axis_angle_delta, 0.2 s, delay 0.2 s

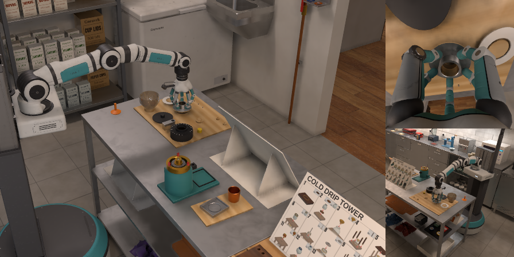R 795 118 829, 0 0 -100, 83 56 0, 58, tips 0 -38 147, 35 -11 146, 22 30 146, -22 30 146, -35 -11 146. Base. Camera -20 -2019 2146, 32 78 -54, 93 -37 1

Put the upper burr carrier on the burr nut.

position: 0.0 0.0 0.0; gripper: 2.9; thumb: 0.0 1.0 -0.1; index: -1.1 0.3 0.0; middle: -0.7 -0.9 0.0; ring: 0.6 -0.8 0.0; little: 1.0 0.3 0.0
base: 0.0 0.0 0.0
